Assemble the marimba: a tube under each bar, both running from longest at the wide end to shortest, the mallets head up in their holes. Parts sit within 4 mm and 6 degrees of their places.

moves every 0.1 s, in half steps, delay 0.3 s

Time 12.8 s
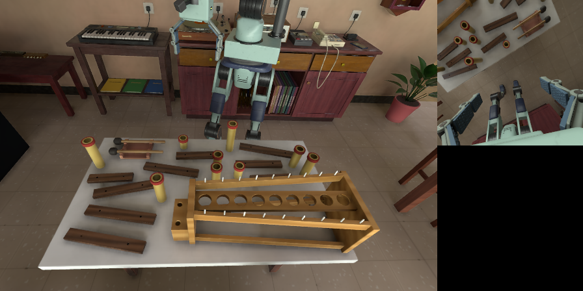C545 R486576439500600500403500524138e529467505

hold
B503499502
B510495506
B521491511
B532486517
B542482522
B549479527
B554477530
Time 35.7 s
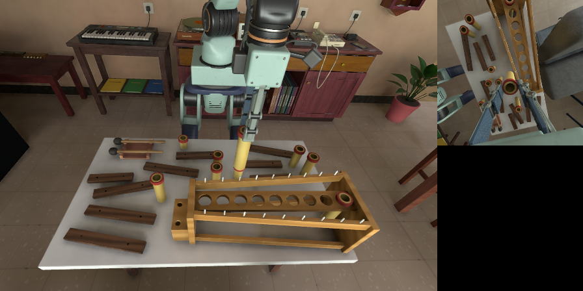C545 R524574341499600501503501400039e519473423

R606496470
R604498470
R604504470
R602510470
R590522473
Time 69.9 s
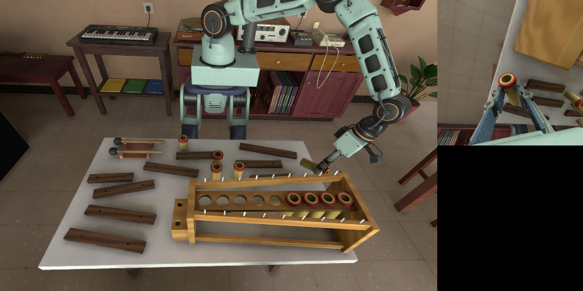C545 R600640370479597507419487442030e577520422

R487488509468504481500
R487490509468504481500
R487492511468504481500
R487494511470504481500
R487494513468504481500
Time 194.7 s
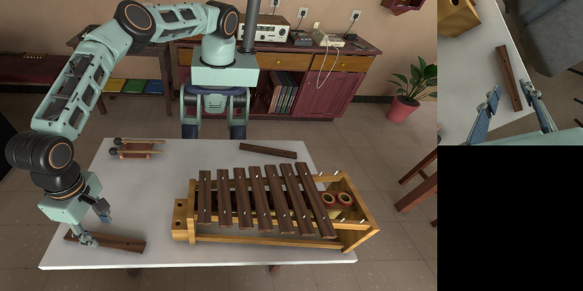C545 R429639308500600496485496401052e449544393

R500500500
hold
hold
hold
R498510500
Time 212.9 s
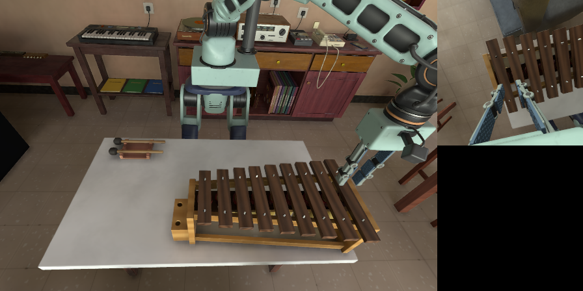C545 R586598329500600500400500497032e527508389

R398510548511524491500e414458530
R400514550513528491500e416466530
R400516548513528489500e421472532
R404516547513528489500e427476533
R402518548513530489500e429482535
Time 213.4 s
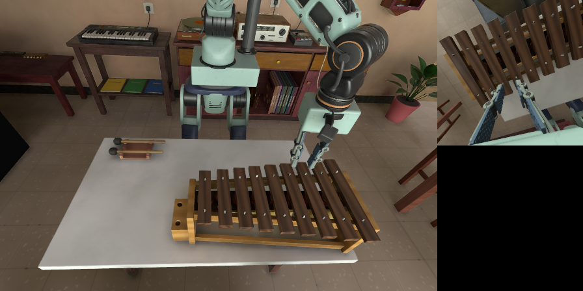C545 R559599342507600505401506514032e505492398

R400520548513530489500
R402520546513528489500
R402522546513528489500
R402524548515530489500
R404522547513530491500
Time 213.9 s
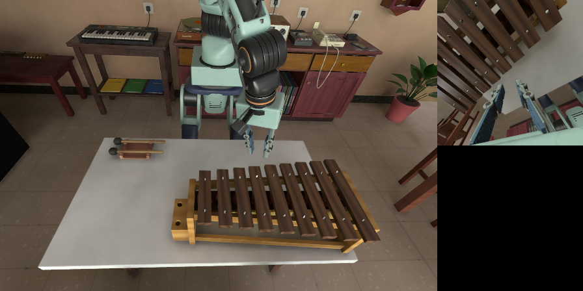C545 R532604355520597512410514541032e485485408

R404522547513528491500e433508535
R402524548513528489500
R402526546513528489500
R404526545513528491500
R404526547513530489500
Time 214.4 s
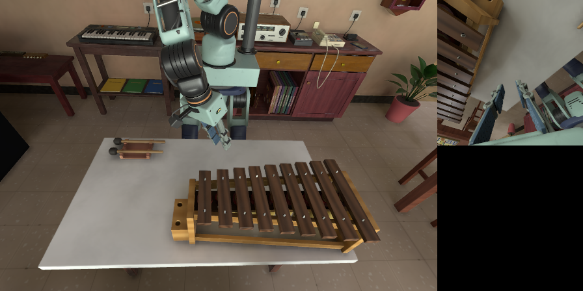C545 R508609366533593516425516564032e467485417

R404524545511530489500
R402526546511528491500
R406526545513528491500e443534534
R406528545513528489500e441542536
R404530545513528489500e447544533
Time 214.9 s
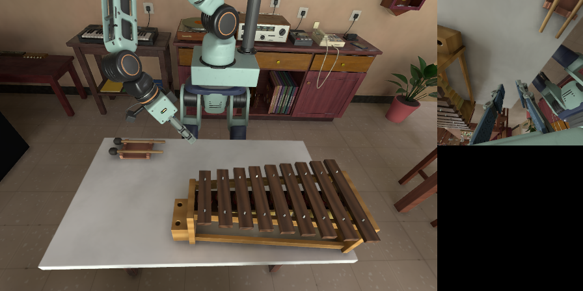C545 R479617379549586514450515585032e450490427

R406530543513528491500e451544531
R406530543513530491500
R406534545511528491500
R406536545509524491500
R410540543509520493500
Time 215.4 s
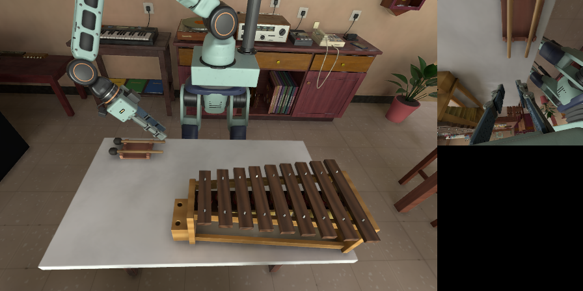C545 R452625391561579509476508597032e435501437

R417542538508516495500
R435542530504510498500
R452542523
R471538513
R488528503
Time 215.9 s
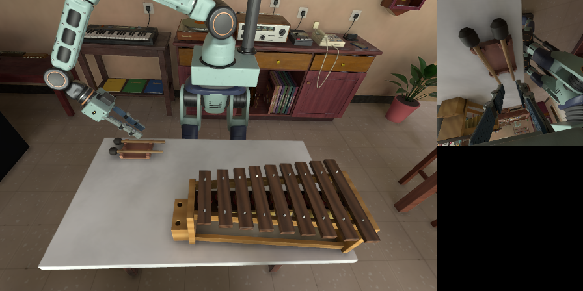C545 R430634402568573502495501600032e423517443

R498516500
R502508500
hold
hold
hold
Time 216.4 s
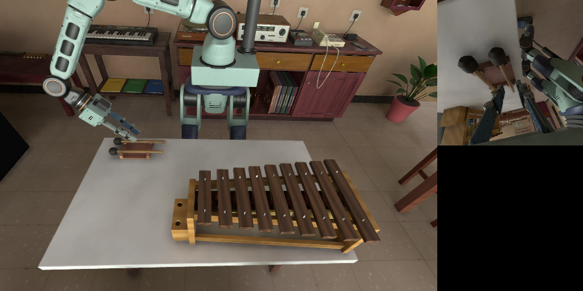C545 R423642405568573501497501600032e420526443

R496508496502500500500
R493516495
R496526496e492528501
R498530498
R498526500
R498516500500500500468
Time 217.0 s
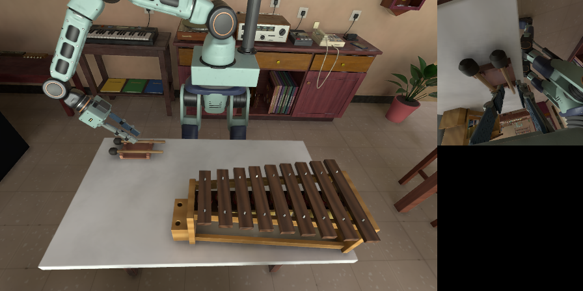C545 R422644404568573502497500600032e420528442

R500508500
R500504500
hold
hold
hold
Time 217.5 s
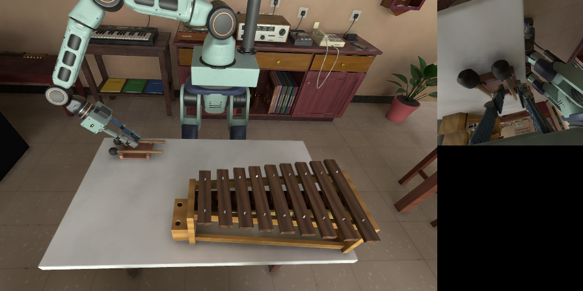C545 R422650404568573502497500600026e418534442

hold
hold
R500488500
R500472500
R500444498
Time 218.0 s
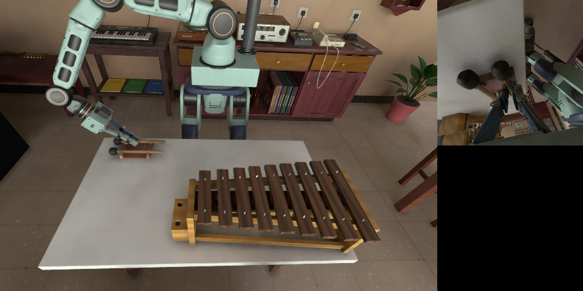C545 R422650404568573502497500600010e418534442

R502422496496496502500
R509416485491490507500
R518420474483482510500
R523436468479478510500
R523450466477478512500e525444514
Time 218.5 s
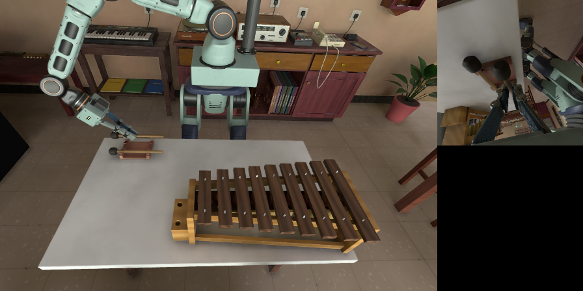C545 R422639404567574502496501600010e421524443

R525460463477478514500e523452514
R524466461475476514500e525456510
R526470459475476512500e525460506
R526470459477476512500e525464506
R526472457477478514500e523466508
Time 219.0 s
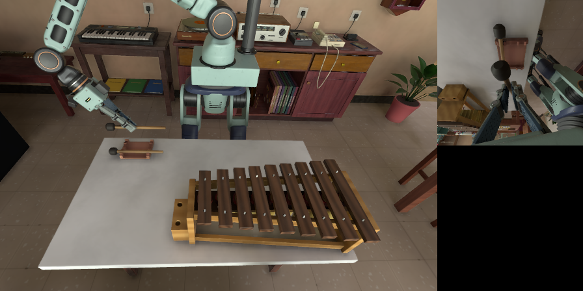C545 R428623395558582499476518595010e429506446

R528474455475478514500
R530476455475476514500
R528480455475476514500
R528480455475476514500
R528480455475478514500
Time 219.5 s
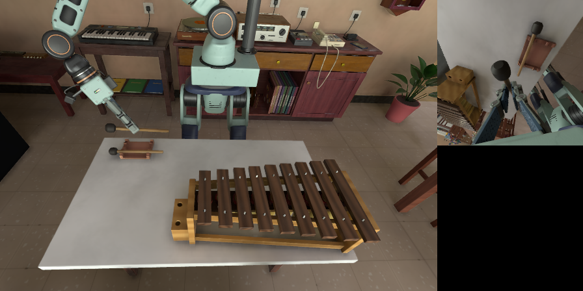C545 R435615384547588492452533581010e435496448

R530482455475478514500
R530482453475476514500
R530482453477476512500
R529482451477478512500
R532484453475478514500
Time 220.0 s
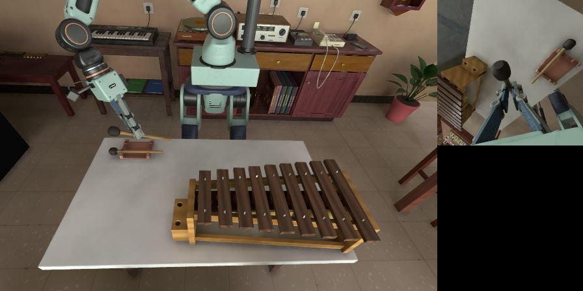C545 R443609372537591481431541559010e441490449

R532484453475476514500
R530484453475476514500
R530484453475476514500
R532484453475476514500
R532486453475476514500
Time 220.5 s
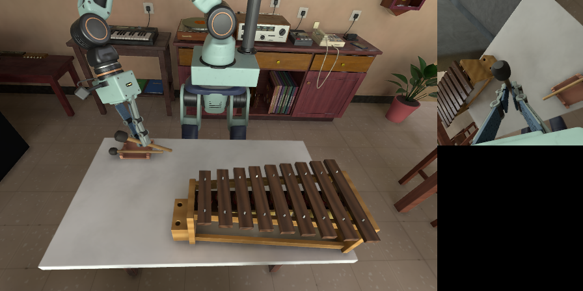C545 R452605359531590468415541533010e443487449

R532488453475478514500
R529486451475478514500
R531486451475476514500
R532488453475476514500
R532490453475476514500
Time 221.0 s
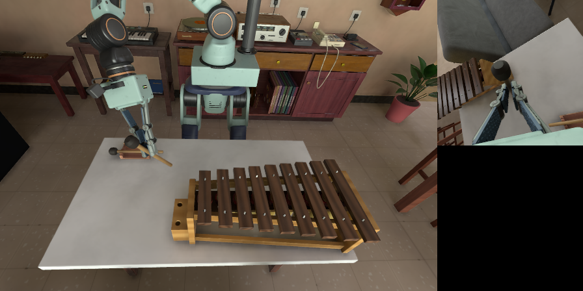C545 R460601346527585455406533505010e443488448

R531490451477476514500
R533494449477478514500
R533496449475478514500
R537504444477480512500
R540512440481482512500
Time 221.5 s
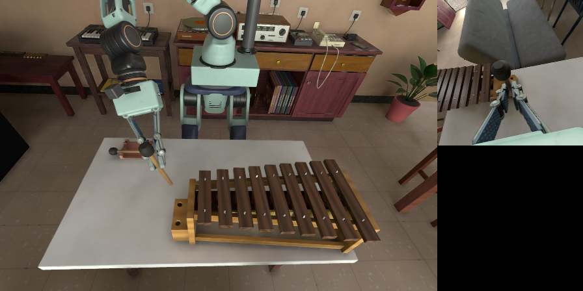C545 R469598333528577442404517477010e440492443

R532526453489488507500
R519534470492494505500
R507532487
R504522498
R500510502
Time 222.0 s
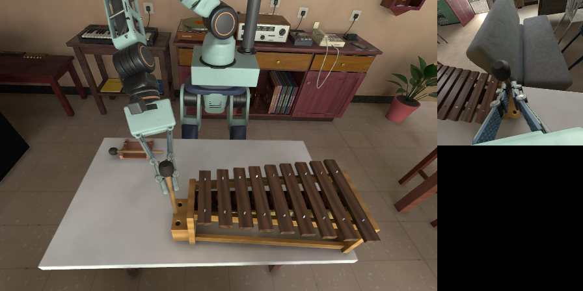C545 R479600318530569434409501459010e438499432

hold
hold
hold
hold
R500502500
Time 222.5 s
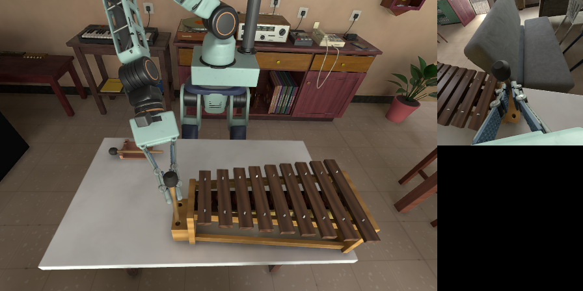C545 R480605317530568433409500458010e438502428

R498504498
R498506498
R498510498500500498500
R500512498
R500510500
R500510500
R500510500
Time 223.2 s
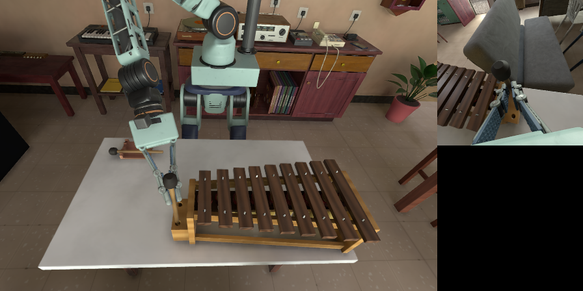C545 R479606316530568433409500458010e437503428

R500510500
R500510500
R500510500
R500510500
R500510500
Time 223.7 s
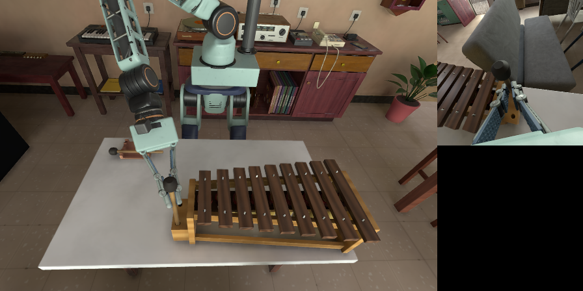C545 R479609316531568433409500459010e436505427

R500512500
R500512500
R500510500
R500510500
R500510500
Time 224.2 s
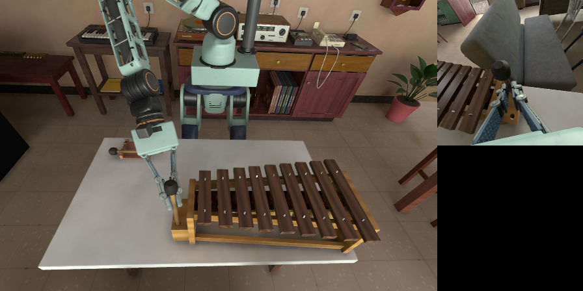C545 R479612316531568433409500459010e436507426

R500510500
R500510500
R500510502
R500510502
R500512500
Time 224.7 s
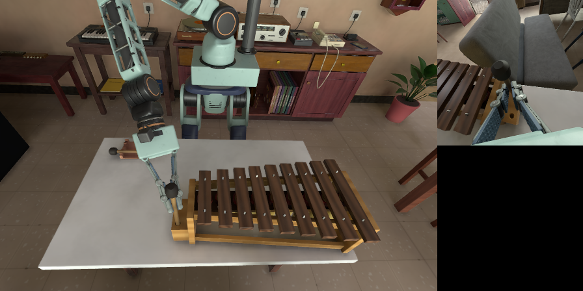C545 R479615316531568433409500458010e435509424

R500512500
R500510500
R500510500
R500510500
R500510500
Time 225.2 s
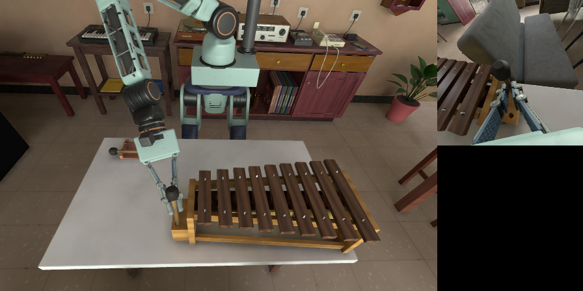C545 R479618316531568433409500459010e435511423

R500510500
R500508500
R500506500
hold
hold
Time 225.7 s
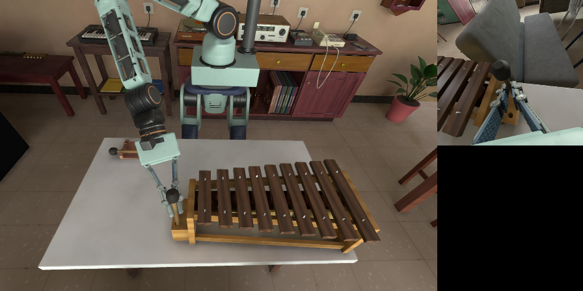C545 R479621316531568433409500459010e434513422

hold
R500498500500498500512
hold
hold
hold
R499496506
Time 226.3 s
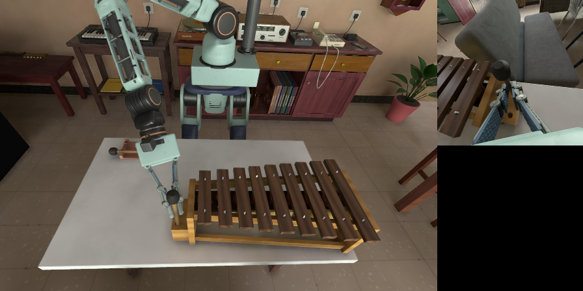C545 R479622316531568433409500458010e434513422

R493488515
R487472529
R478452544
R473442557502502498510
R468444565508506495500
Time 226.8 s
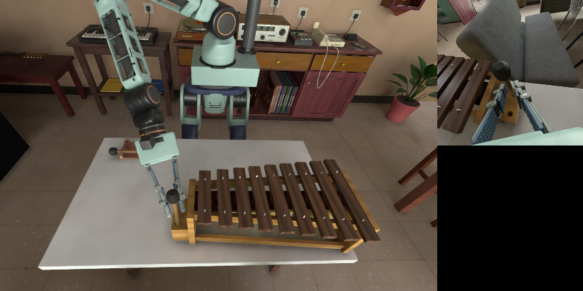C545 R479620318531568434409500458022e433513424

R466456562513512493500
R467474553519518488500
R470488545523522484500
R472496539523524484500
R471502535525524486500
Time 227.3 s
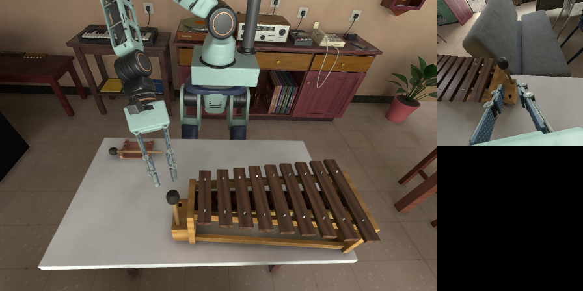C545 R472608331530570435408503461032e432501443

R471504535527524485500
R471504535525522486500
R469508535525524486500
R471510535525524484500e506494503
R473510533525524486500e504496502
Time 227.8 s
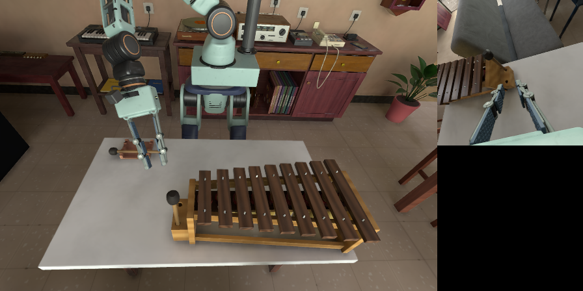C545 R463606343527580446404524487032e437494448

R471512535525524486500e506496497
R471512533525524486500e505496491
R471514533525524486500e503498490
R471514531525524486500
R471514533525522486500
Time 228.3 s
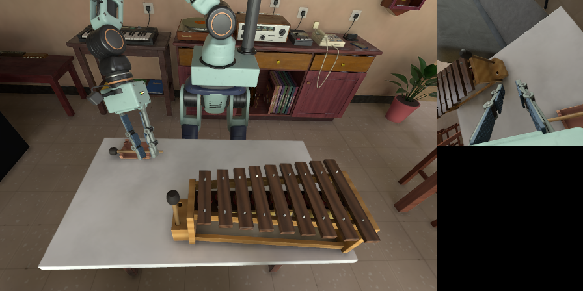C545 R455608353528587459408537515032e439492449

R473514533525522486500
R473516533525524486500
R473516531525524486500
R473516531525524486500
R473516531525524486500
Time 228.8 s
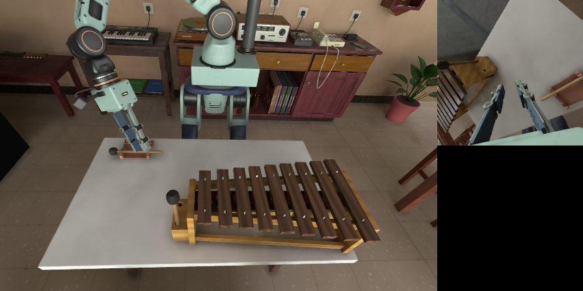C545 R447612362533590473421543544032e439492446

R473518533525524486500
R473518531523522486500
R473518531525522486500
R473520531525524486500
R475520529525524486500
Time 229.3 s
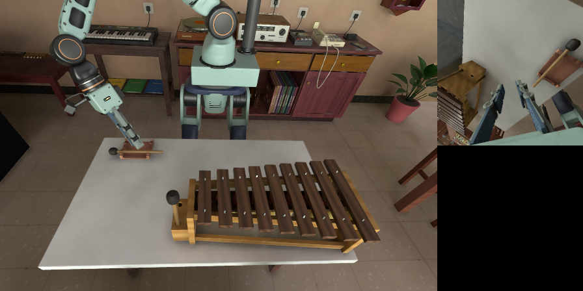C545 R440617370542590485440539569032e436497443

R475520531525524486500
R475522529525522488500
R477524528525524486500
R477526528523524486500
R477526528523524486500
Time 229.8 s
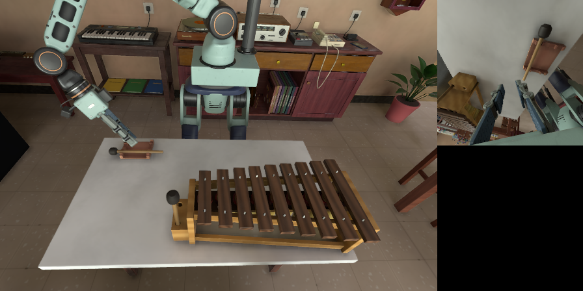C545 R432622379552585495462528588032e431505439

R476532526525522486500
R477542528525522486500
R480548524519518488500
R486550517512512495500e480556500
R491546511508506497500e488544499
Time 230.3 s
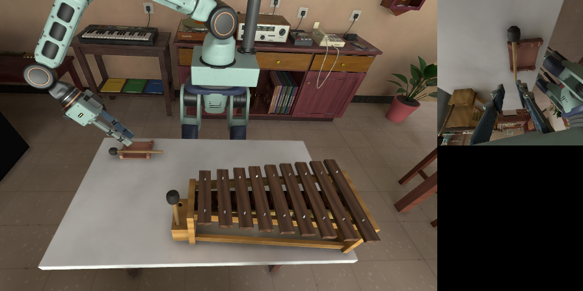C545 R426629386563577501486510599032e425518436

R496532504
R500516500
R500506500
hold
hold
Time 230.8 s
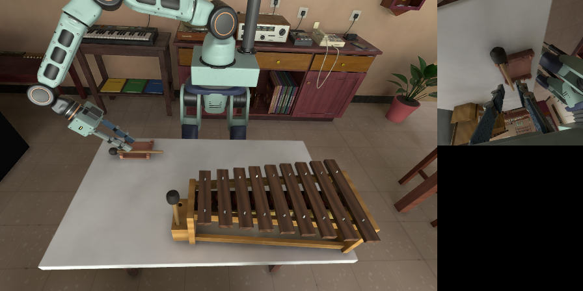C545 R422641390569573503496499600032e421532434

hold
R500510498
R500520498498502502500
R500530498
R500534500
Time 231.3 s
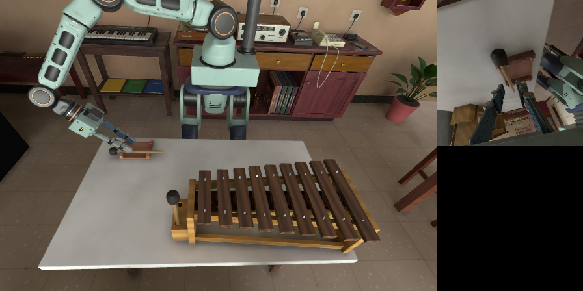C545 R422642390568573503496499600032e421532434

R502528500
R500518500500500500468
hold
R500504500
hold
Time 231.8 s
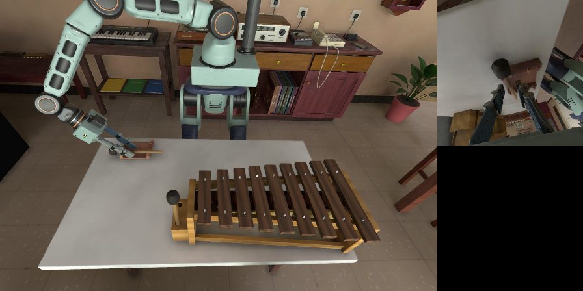C545 R422649390568573502497500600032e420537433

hold
hold
hold
R500488500
R500470500
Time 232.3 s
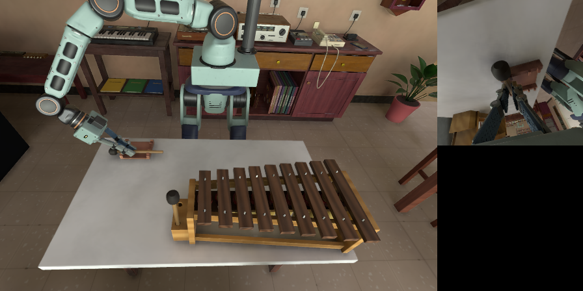C545 R422650390568573502497500600010e420538433

R502444498496496502500
R505424493494494503500
R513424487487488507500
R520436480481480512500e520428518
R524450478477476514500
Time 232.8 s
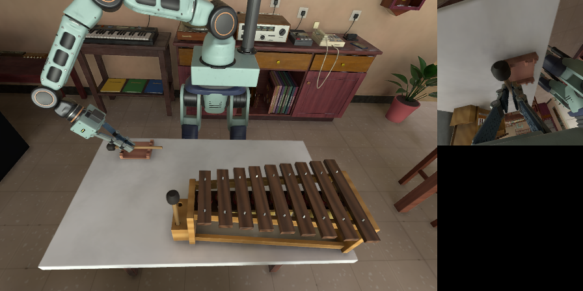C545 R422641390567574502495502600010e421532434

R524460476475474514500
R524466474475474514500
R523468472475476514500
R525470471475476512500
R527472471475476514500
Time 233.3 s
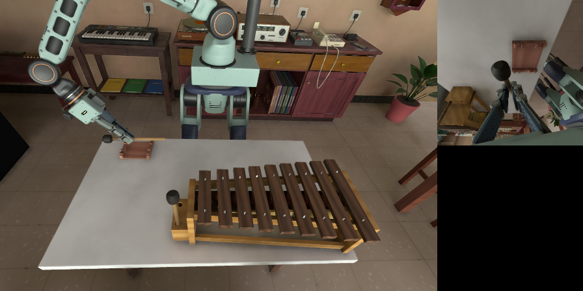C545 R428627384557582499475519595010e427513438

R527472471475476514500
R527474471475476514500
R529474469475476514500
R529476469475476514500
R529478469475476514500
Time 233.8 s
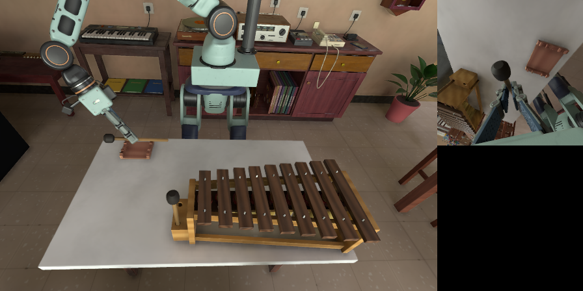C545 R435620377547588492453533582010e433501442

R529478467475476514500
R529478467475476514500
R529478467475476514500
R529478467475476514500
R531480467475476514500
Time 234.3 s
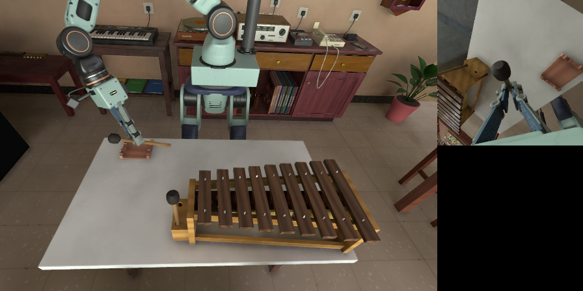C545 R444612368537591479429542557010e439492445

R531480467475476514500
R531480467473474515500e500496520
R531480467473476515500e496500518
R531482467475476514500e495500515
R531482467475476514500e495502511
